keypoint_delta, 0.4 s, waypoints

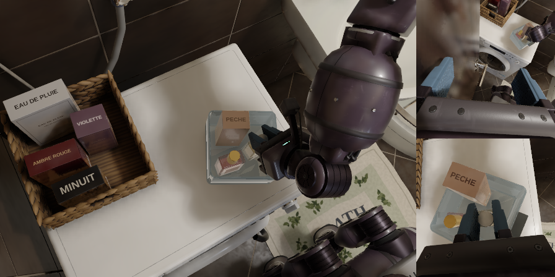R 181 674 227, -38 70 60, 84 1 54, 23. L 342 308 -286, -69 55 47, 60 7 79, 94. Camera 1643, 10 94 31, 99 -11 0

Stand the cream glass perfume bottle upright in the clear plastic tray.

R498522499491502493517501509 L500500500
